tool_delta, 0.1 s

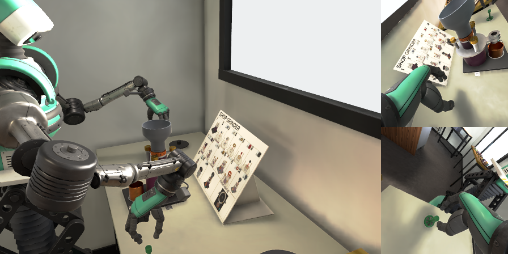R -129 547 642, 0 100 0, -97 0 -23, 30, tips 15 25 125, 24 69 125, 6 69 125, -10 40 66, -22 39 60. L -154 457 1213, 0 100 0, -79 0 61, 60, tips 15 -9 124, 24 -84 125, 7 -84 125, -10 -40 66, -21 -39 60. Base. Camera 651, -1 35 94, 100 2 0

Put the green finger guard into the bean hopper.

R500500501500500500501t500500500i500500500m500500500r500500500l500499500 L500500500500500500501t500500500i500499500m500500500r500500499l500500500 B500500500
